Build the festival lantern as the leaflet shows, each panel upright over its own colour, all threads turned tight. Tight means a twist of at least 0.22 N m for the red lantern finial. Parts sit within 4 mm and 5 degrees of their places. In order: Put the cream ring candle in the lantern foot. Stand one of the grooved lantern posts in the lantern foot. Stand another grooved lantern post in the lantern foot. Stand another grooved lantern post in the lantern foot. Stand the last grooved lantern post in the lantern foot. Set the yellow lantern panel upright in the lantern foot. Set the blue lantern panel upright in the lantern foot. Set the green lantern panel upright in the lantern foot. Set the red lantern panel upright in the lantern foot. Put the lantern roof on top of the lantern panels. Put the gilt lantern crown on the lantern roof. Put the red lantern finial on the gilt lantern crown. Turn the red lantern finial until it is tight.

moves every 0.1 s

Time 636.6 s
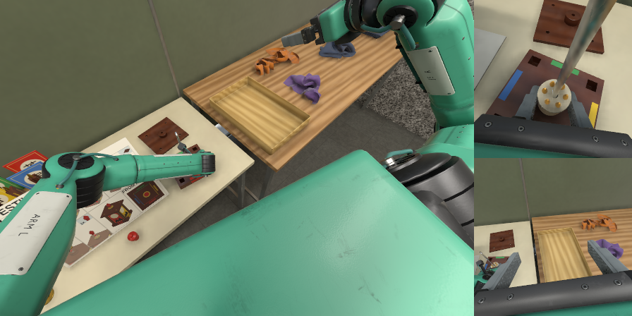C557 R538552373461553575580478556110e630582319 L442689366448570549568500573045e411593295

hold
L499501499
hold
L503492495
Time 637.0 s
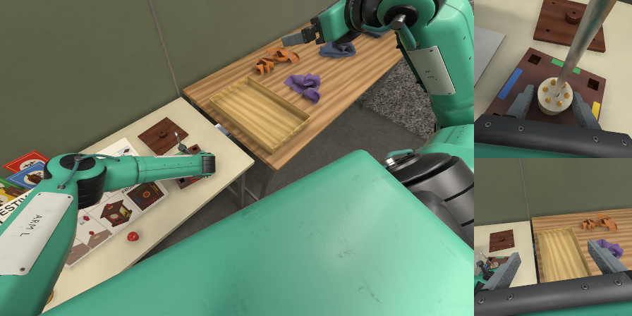C557 R538552373462553575580478556110e630581319 L442690366448570549568500573062e412593294

L509482490
L514473485
L514466480
L506462478
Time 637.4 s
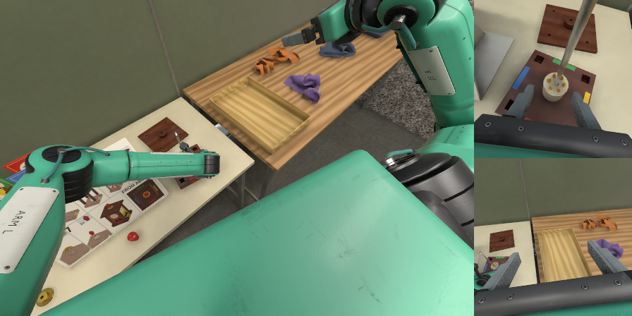C557 R538552373461553575580478556110e630582319 L448677359448570549569500573062e408587296

L491459476499500499500e474471499
L479459475e466467495
L473459475
L472460475499501499500
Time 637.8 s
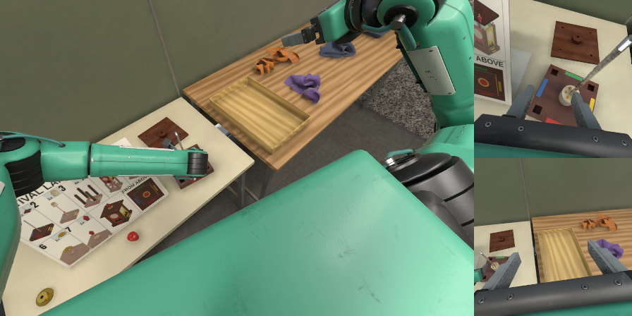C557 R538552373461553575580478556110e630582319 L440662350449571548569500573062e394574294

L472460476
L472460476e466468482
L472460475499500500500e468467480
L473460475499500499500e467468476
